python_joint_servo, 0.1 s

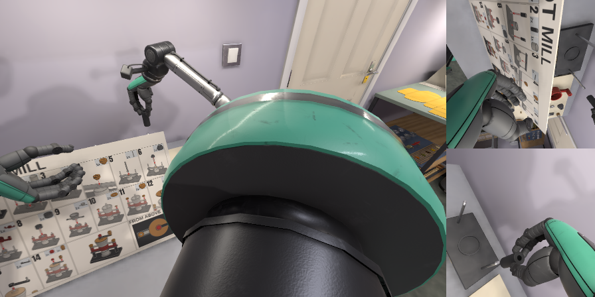R joints 11 63 20 87 58 -79 0, 461 -591 232, -1 -1 -100, 97 -23 -1, 13, tips 15 31 124, 23 60 125, 6 60 125, -10 43 56, -22 41 51. L joints 82 -4 -75 66 103 -68 140, 420 -286 283, -27 -95 -17, 1 -18 98, 30, tips 15 -24 124, 21 -69 126, 4 -69 125, -12 -70 122, -28 -72 109. Torso joints 337. Base. Head -73 38. Camera 44 -83 566, 20 -76 -62, -96 -29 4
right.servo_j([0.194, 1.107, 0.353, 1.516, 1.017, -1.373, 0.006])
right.gripper.move(0.013)
right.move_thumb(0.015, 0.031, 0.124)
right.move_index(0.023, 0.060, 0.125)
right.move_middle(0.006, 0.060, 0.125)
right.move_ring(-0.010, 0.043, 0.056)
right.move_little(-0.022, 0.041, 0.051)
left.servo_j([1.425, -0.071, -1.308, 1.154, 1.800, -1.182, 2.441])
left.gripper.move(0.030)
left.move_thumb(0.015, -0.024, 0.124)
left.move_index(0.021, -0.069, 0.126)
left.move_middle(0.004, -0.069, 0.125)
left.move_ring(-0.012, -0.070, 0.122)
left.move_little(-0.028, -0.072, 0.109)
torso.move(0.337)
base.move(0.000, 0.000, 0.000)
head.move(-1.279, 0.660)

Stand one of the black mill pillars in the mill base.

right.servo_j([0.207, 1.091, 0.323, 1.501, 1.004, -1.336, 0.003])
right.gripper.move(0.000)
right.move_thumb(0.015, 0.044, 0.121)
right.move_index(0.022, 0.054, 0.123)
right.move_middle(0.006, 0.053, 0.122)
right.move_ring(-0.011, 0.043, 0.056)
right.move_little(-0.021, 0.041, 0.052)
left.servo_j([1.425, -0.069, -1.308, 1.158, 1.800, -1.182, 2.442])
left.move_index(0.021, -0.068, 0.125)
left.move_little(-0.027, -0.072, 0.109)
